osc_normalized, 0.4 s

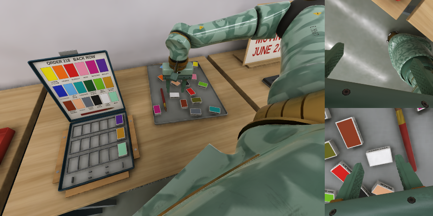R 434 -342 50, -1 -1 -100, 62 78 -1, 53. L 324 403 193, 0 0 -100, 0 -100 0, 110. Base. Head -39 53. Camera 162 -47 435, 47 -38 -80, -63 -78 0

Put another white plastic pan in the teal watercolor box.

[-0.004, 0.017, -0.133, 0.001, 0.002, -0.013, 0.04, 0.000, 0.000, 0.000, 0.000, 0.000, 0.000, -1.00, 0.000, 0.000, 0.000, 0.000, 0.000]
